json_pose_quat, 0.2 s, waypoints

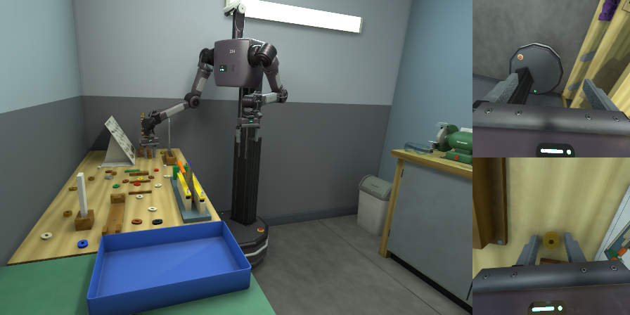R 460 -347 798, 0 0 -100, 96 -28 0, 43. L 222 240 970, 0 0 -100, 93 -36 0, 110. Base. Camera 1398 1102 1252, -76 -60 -26, -63 77 5
{"right": {"position": [0.460, -0.347, 0.798], "rotation": [0.001, -0.801, -0.598, 0.000], "gripper": 0.043}, "left": {"position": [0.222, 0.240, 0.970], "rotation": [0.000, 0.824, 0.566, -0.002], "gripper": 0.110}, "base": [0.000, 0.000, 0.000]}

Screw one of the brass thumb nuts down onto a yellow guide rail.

{"right": {"position": [0.461, -0.346, 0.798], "gripper": 0.003}}
